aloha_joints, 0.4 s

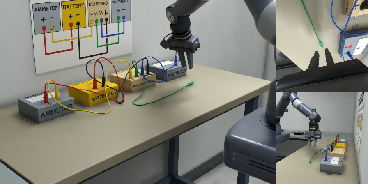R joints 25 61 58 -24 53 75, 595 -327 91, 2 -37 -93, 100 6 0, 22. Torso joints 527. Camera -202 862 472, 63 -71 -33, -75 -66 1
[0.433, 1.060, 1.013, -0.418, 0.926, 1.306, 0.20, 0.527]

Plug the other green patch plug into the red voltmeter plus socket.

[0.430, 1.058, 1.083, -0.507, 0.827, 1.342, 0.20, 0.528]
